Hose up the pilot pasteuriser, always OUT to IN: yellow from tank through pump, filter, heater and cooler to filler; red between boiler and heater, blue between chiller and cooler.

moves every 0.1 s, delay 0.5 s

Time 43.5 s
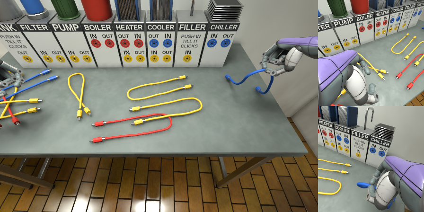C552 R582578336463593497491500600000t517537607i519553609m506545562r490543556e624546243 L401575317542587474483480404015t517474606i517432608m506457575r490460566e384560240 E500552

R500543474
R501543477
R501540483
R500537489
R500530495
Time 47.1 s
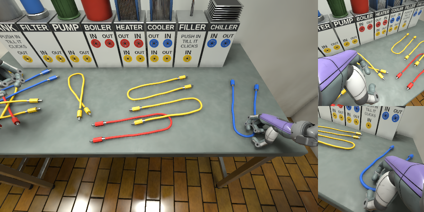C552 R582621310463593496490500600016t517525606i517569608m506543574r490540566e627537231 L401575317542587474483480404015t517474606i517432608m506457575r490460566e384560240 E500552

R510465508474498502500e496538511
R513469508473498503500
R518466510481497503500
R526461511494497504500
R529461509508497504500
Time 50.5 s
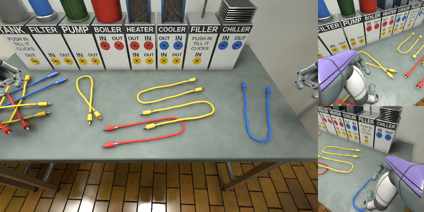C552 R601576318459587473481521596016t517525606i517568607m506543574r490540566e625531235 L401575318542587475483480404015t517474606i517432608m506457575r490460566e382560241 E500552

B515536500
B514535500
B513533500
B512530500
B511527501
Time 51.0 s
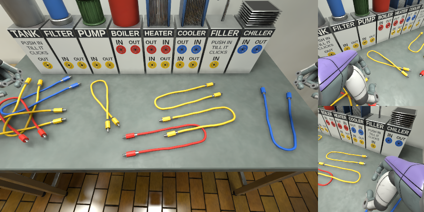C552 R601576318459587473482521596016t517525606i517568607m506543574r490540566e625531235 L401575317542587474483480404015t517474606i517432608m506457575r490460566e382560241 E500552

B510523501
B508519500
B506514499
B504510500
hold
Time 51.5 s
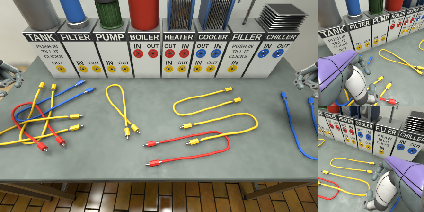C552 R601576318459587473482521596016t517525606i517568607m506543574r490540566e626531234 L402575318542587474483480404015t517474606i517432608m506457575r490460566e383560241 E500552

hold
hold
hold
hold
L500502502
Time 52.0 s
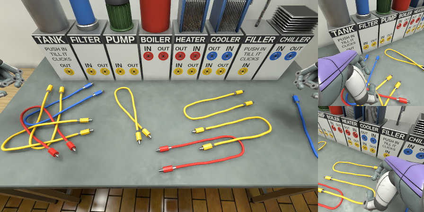C552 R601576318459587473482521596016t517525606i517568607m506543574r490540566e628531234 L402575318542587474483480404015t517474606i517432608m506457575r490460566e384560240 E500552

L505508508501497500500
L511517517502494499500
L517527527503487498500
L522534536505481498500
L525536538507476498500
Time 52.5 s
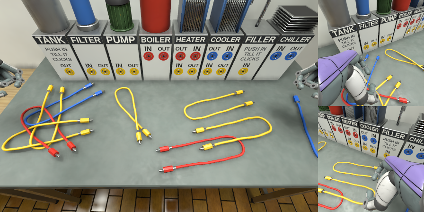C552 R601576318459587473482521596016t517525606i517568607m506543574r490540566e628531234 L401575318542587474483480404015t517474606i517432608m506457575r490460566e384560240 E500552

L526538540508473498500
L526539539509472498500
L526538536509472499500
L524538531508476500500
L520535525506482500500
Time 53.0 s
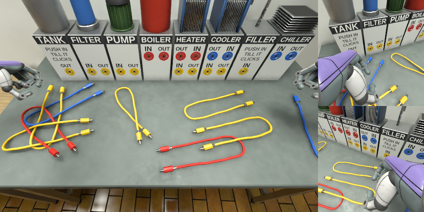C552 R601576318459587473482521596016t517525606i517568607m506543574r490540566e628531234 L410588331548587489504485401015t517474606i517432608m506457575r490460566e391571243 E500552

L515530517504489500500
L511523510502495501500
L506514505
hold
hold
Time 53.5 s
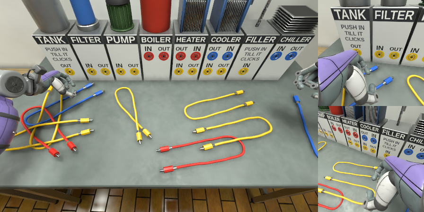C552 R601576318459587473482521596016t517525606i517568607m506543574r490540566e627531234 L423608351547585524548498412015t517474606i517432608m506457575r490460566e408588246 E500552

hold
L511511507500498500500
L521520514500497500500
L518519512
L508514505
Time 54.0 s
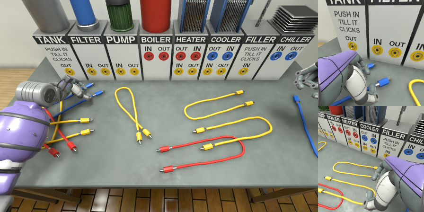C552 R601576318459587473482521596016t517525606i517568607m506543574r490540566e627531234 L427616356545585529554500416015t517474606i517432608m506457575r490460566e413591247 E500552

L503510501
L501507500
Lr500500501
hold
hold
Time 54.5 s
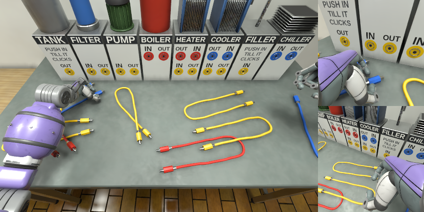C552 R601576318459587473482521596016t517525606i517568607m506543574r490540566e627531234 L433624360544585530556500417015t517474606i517432608m506457575r490460566e419593250 E500552

Lt500497500i500503500
Lt500495500i500505500
Li500505500
Li501505500
Lt500502500i501505500
Lt500503500i501505500
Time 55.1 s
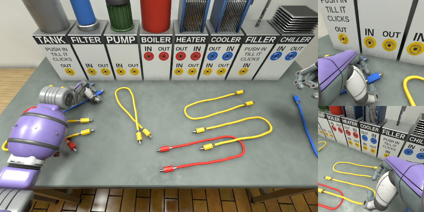C552 R601576318459587473482521596016t517525606i517568607m506543574r490540566e627531234 L433625360544585530556501417015t517474606i517432608m506456574r490460565e420594250 E500552

Lt500503500i500505500
Li500503500
Lt501492497i501506496m500500499r500499500
Lt502482493i503514491m500500497r500499498
Lt503474486i505521484r500500497
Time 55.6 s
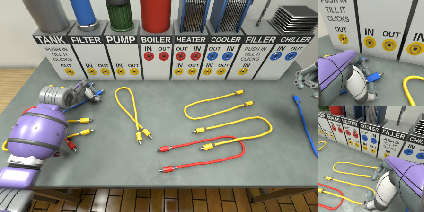C552 R601576318459587473482521596016t517525606i517568607m506543574r490540566e627531234 L433625360544585530556501417009t517472607i518440608m506456574r490460565e420594250 E500552

Lt503473484i505523482m500500497r500500497
Li506524482m500500497
Lt503474484m500500497r500500497
Li506525481m500500497
Lt503474483m500500497r500499497
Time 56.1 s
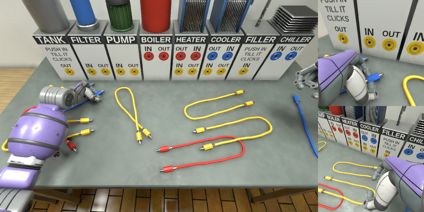C552 R601576318459587473482521596016t517525606i517568607m506543574r490540566e627531234 L433625360544585530556500417004t518469606i519443607m506456572r490459563e420594250 E500552

hold
L500500501i506527480m500500497r500499497
L500493501
L500485500
L500475500m500499498r500499499
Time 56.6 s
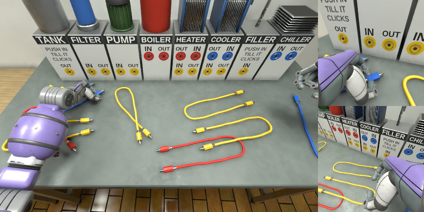C552 R601576318459587473482521596016t517525606i517568607m506543574r490540566e627531234 L433625360544585530556500417002t518466606i518442608m506456567r490459559e420594250 E500552

L500466500
L499454500
L498447499500500499500
L494442497500500498500
L492442495501500498500
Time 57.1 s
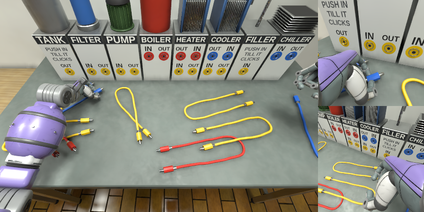C552 R601576318459587473482521596016t517525606i517568607m506543574r490540566e628531234 L433620360544585530556500417002t518466606i518442609m506456564r490457556e419593251 E500552

L489442493501500498500
L488444492501501498500
L486442492502501497500
L485444492502500496500
L484444491502500496500
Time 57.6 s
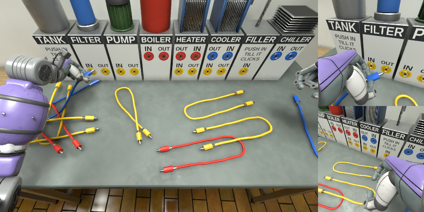C552 R601576318459587473482521596016t517525606i517568607m506543574r490540566e627531234 L431591359545583531557500418003t518466606i519442609m506455563r490457556e413587257 E500552

L483444490503500496500
L483446490503500496500
L483446490503500495500
L482444490504500494500
L482446490504500494500
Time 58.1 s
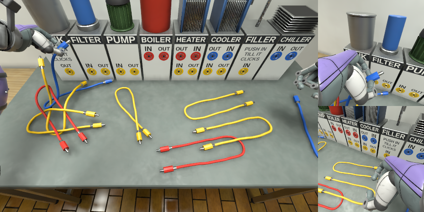C552 R601576318459587473482521596016t517525606i517568607m506543574r490540566e627531234 L424561354551579534557500418002t518466606i519441609m506455563r490457556e406576264 E500552

L481446489504500494500i506528478
L481446489504500494500e485465504
L481446489504500494500e482462499
L480445489504500494500e482460496
L480446489504500494500e485461496
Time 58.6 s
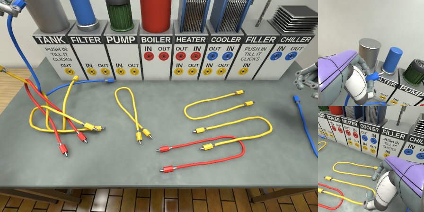C552 R601576318459587473482521596016t517525606i517568607m506543574r490540566e627531234 L415531349558571540557500418002t517465605i519441609m506455563r490457556e400562270 E500552

L481447489505500494500
L483454490504500494500
L486460492504500495500
L490470494503500497500
L493479496502500498500
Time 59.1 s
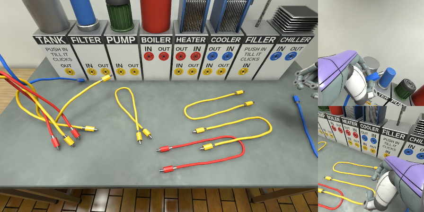C552 R601577318459587473482521596016t517525606i517568607m506543574r490540566e628531234 L404502343566560545556500417002t517465605i519441609m506455563r490457556e392542271 E500552

L496488498
hold
hold
hold
hold
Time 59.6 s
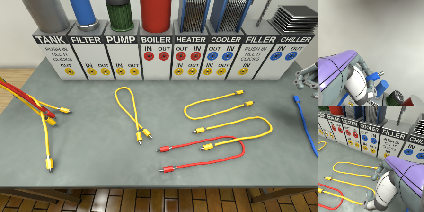C552 R601576318459587473482521596016t517525606i517568607m506543574r490540566e628531234 L398482339571551548556500417002t517465605i519441609m506455563r490457556e391528272 E500552

hold
hold
Lt505476484i507528477
hold
hold
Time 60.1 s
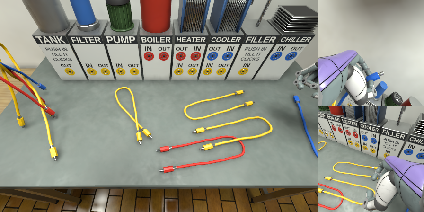C552 R601576318459587473482521596016t517525606i517568607m506543574r490540566e628531234 L397481339571551548556500417002t517465605i519441609m506455563r490457556e392527272 E500552

hold
hold
hold
hold
hold
